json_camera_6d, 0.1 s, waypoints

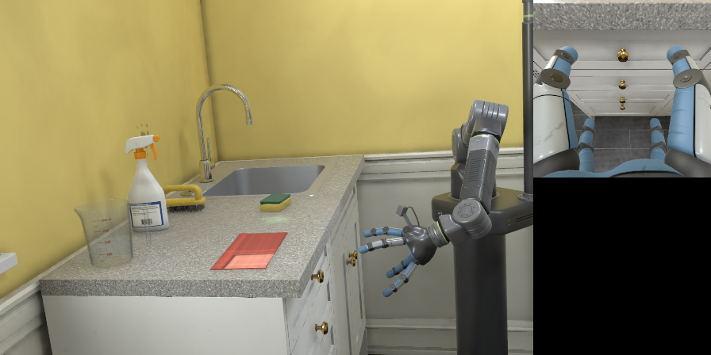R 279 212 1586, -83 45 32, 52 46 72, 150, tips 0 -85 146, 86 0 146, 0 87 147, -86 0 147. Camera 1393, -9 -97 -20
{"arm": {"position": [0.279, 0.212, 1.586], "rotation": [-0.177, -0.769, 0.614, 0.523, 0.456, 0.721], "gripper": 0.150, "thumb": [0.000, -0.085, 0.146], "index": [0.086, 0.000, 0.146], "middle": [0.000, 0.087, 0.147], "ring": [-0.086, 0.000, 0.147]}}

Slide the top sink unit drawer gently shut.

{"done": true}
